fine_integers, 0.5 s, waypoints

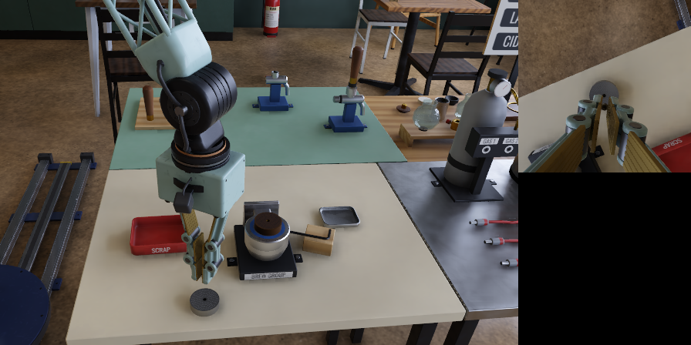R 733 -432 858, 0 0 -100, -86 51 0, 9. Base. Camera 726 -1061 1484, 13 82 -55, 99 -12 5
73310,-43181,85847,-15569,27285,9,862,0,0,0

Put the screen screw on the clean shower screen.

73410,-43328,81293,-15563,27277,-2,0,0,1,0
